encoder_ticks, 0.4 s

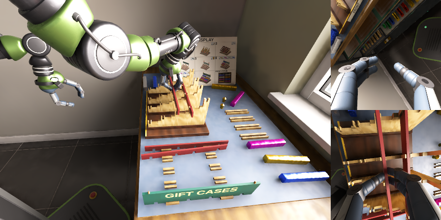R joints -2 27 62 30 -103 48, 629 -149 155, 23 1 -97, 67 -72 15, 0, tips 0 -9 144, 12 7 146, -12 7 146. L joints -16 -28 119 10 -104 15, 303 141 135, 42 -11 -90, -91 -2 -42, 36, tips 0 27 146, 12 -26 147, -12 -26 147. Torso joints 844. Base. Camera 137 -508 523, 60 49 -64, 64 -77 1
2025,2350,2759,2384,877,2592,0,0,-9,144,12,7,146,-12,7,146,1871,1727,3406,2160,864,2214,36,0,27,146,12,-26,147,-12,-26,147,844,0,0,2048

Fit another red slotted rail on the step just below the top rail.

2020,2341,2756,2371,910,2594,0,0,21,125,12,-19,131,-12,-19,130,1872,1727,3406,2160,864,2214,36,0,27,146,12,-26,147,-12,-26,147,844,0,0,2048
